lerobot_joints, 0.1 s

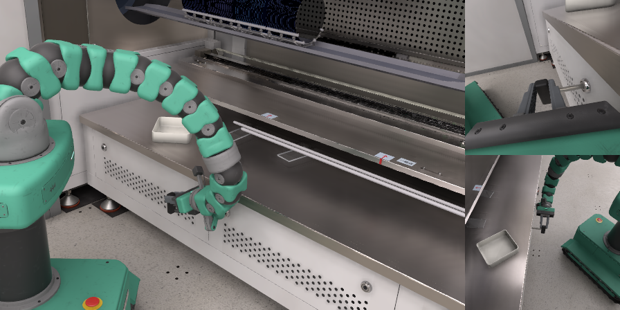R joints -43 34 20 14 50 31 12, 362 339 316, -65 68 -34, 72 70 3, 25. Torso joints 12. Camera 474 -1099 1135, 4 91 -42, 100 -3 4
{"j1.pos": -43.4, "j2.pos": 33.9, "j3.pos": 20.1, "j4.pos": 14.1, "j5.pos": 49.5, "j6.pos": 30.6, "j7.pos": 12.3, "grip.pos": 23, "t1.pos": 12.5}

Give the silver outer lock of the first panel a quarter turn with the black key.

{"j1.pos": -43.4, "j2.pos": 33.4, "j3.pos": 20.0, "j4.pos": 14.4, "j5.pos": 48.6, "j6.pos": 30.0, "j7.pos": 13.9, "grip.pos": 0, "t1.pos": 12.5}
